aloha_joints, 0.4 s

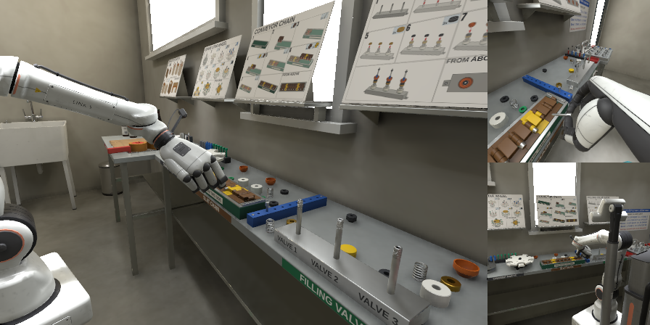R joints 8 -16 127 -68 57 111, 534 -194 88, 52 -6 -85, -8 -100 3, 0, tips 24 51 154, 26 79 156, 9 64 89, -14 61 79, -31 59 72. Torso joints 267. Base. Camera 22 -755 364, 73 64 -25, 66 -75 1
[0.133, -0.283, 2.224, -1.180, 0.987, 1.943, 0.00, 0.024, 0.051, 0.154, 0.026, 0.079, 0.156, 0.009, 0.064, 0.089, -0.014, 0.061, 0.079, -0.031, 0.059, 0.072, 0.267, 0.000, 0.000, 0.000]

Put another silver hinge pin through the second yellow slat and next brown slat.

[-0.028, -0.158, 2.275, -1.461, 1.160, 2.546, 0.00, 0.025, 0.058, 0.151, 0.027, 0.073, 0.153, 0.009, 0.064, 0.089, -0.014, 0.061, 0.079, -0.031, 0.059, 0.072, 0.267, 0.000, 0.000, 0.000]
